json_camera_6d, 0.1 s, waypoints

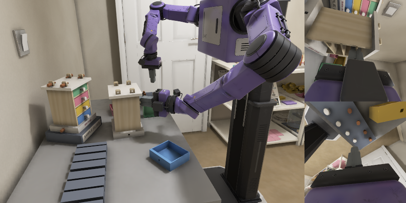R 4 -118 1161, 9 86 51, -94 -10 34, 0. L -54 -5 842, -93 -11 36, -3 -93 -36, 4. Base. Camera 428, -3 -93 -36
{"right": {"position": [0.004, -0.118, 1.161], "rotation": [-0.341, 0.505, -0.793, -0.936, -0.102, 0.337], "gripper": 0.000}, "left": {"position": [-0.054, -0.005, 0.842], "rotation": [-0.377, 0.343, -0.860, -0.027, -0.932, -0.360], "gripper": 0.004}, "base": [0.000, 0.000, 0.000]}

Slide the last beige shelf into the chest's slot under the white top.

{"right": {"position": [0.004, -0.117, 1.162], "rotation": [-0.344, 0.503, -0.793, -0.935, -0.104, 0.339], "gripper": 0.000}, "left": {"position": [-0.060, -0.005, 0.840], "rotation": [-0.376, 0.343, -0.861, -0.027, -0.933, -0.360], "gripper": 0.000}, "base": [0.000, 0.000, 0.000]}
